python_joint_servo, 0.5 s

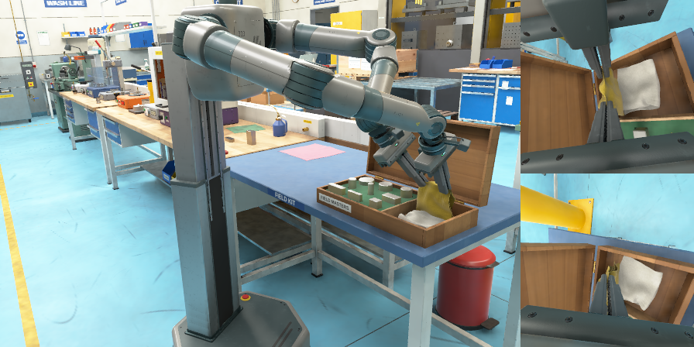R joints 74 19 -99 63 102 -42 -116, 757 -7 127, 16 51 -84, -43 -73 -53, 4. L joints 85 5 -124 90 -133 75 -112, 688 37 125, 57 24 -79, -43 -73 -53, 2. Torso joints 918. Base. Camera 853 -1296 566, -46 84 -30, 88 47 -5
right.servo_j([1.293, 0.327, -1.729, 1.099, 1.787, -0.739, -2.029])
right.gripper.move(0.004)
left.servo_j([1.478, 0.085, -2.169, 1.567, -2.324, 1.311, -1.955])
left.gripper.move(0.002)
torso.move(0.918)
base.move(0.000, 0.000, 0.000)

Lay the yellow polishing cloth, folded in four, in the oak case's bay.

right.servo_j([1.278, 0.386, -1.739, 1.163, 1.774, -0.717, -2.029])
right.gripper.move(0.000)
left.servo_j([1.450, 0.034, -2.167, 1.547, -2.325, 1.336, -1.927])
left.gripper.move(0.000)
